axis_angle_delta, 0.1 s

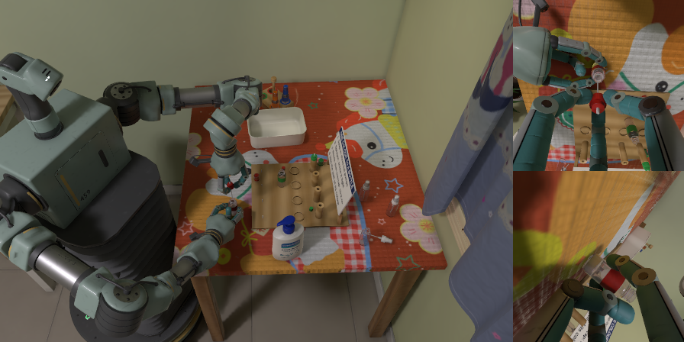R 385 210 23, -16 89 -43, -10 42 90, 30, tips 0 29 103, 20 9 153, -18 6 151. L 383 222 146, 0 0 -100, -89 46 0, 15, tips 0 15 146, 15 -8 146, -13 -7 146. Base. Camera 828 -375 1102, -32 55 -77, 88 48 -3

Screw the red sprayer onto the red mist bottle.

right position: 0.0 0.0 -0.3; rotation: -0.98 0.15 -0.13 0.4; gripper: 1.5; thumb: 0.0 0.0 -0.1; index: -1.9 -0.6 -0.7; middle: 1.7 -0.4 -0.7
left position: 0.0 0.1 -1.1; rotation: -0.05 0.00 -1.00 7.4; gripper: 0.0; thumb: 0.0 -0.8 -0.4; index: -0.9 0.7 -0.5; middle: 0.9 0.4 -0.5
base: 0.0 0.0 0.0
